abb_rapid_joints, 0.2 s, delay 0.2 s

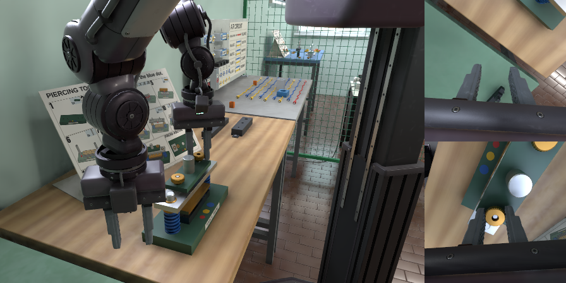R joints 73 22 -107 107 -72 -22 82, 335 -45 133, 0 0 -100, 100 3 0, 26. L joints 85 32 -123 87 -55 -3 -124, 473 180 106, 0 0 -100, -100 0 0, 38. Torso joints 889. Base. Camera 422 571 427, -17 -90 -39, -98 19 0
T_ROB_R: MoveAbsJ [73.1,21.9,-106.8,106.7,-72.0,-21.9,81.7], vmax, fine, tool0;
T_ROB_R: g_MoveTo 26.3;
T_ROB_L: MoveAbsJ [85.2,31.6,-122.7,87.4,-54.6,-2.5,-124.0], vmax, fine, tool0;
T_ROB_L: g_MoveTo 37.8;
Set_torso [889.5];
Set_base [0.0,0.0,0.0];

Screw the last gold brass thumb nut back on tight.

T_ROB_R: MoveAbsJ [72.4,21.8,-106.1,106.3,-72.6,-22.2,131.7], vmax, fine, tool0;
T_ROB_R: g_MoveTo 0.0;
T_ROB_L: MoveAbsJ [85.2,31.7,-122.6,87.5,-54.6,-2.6,-124.0], vmax, fine, tool0;
Set_base [-0.1,0.0,0.0];
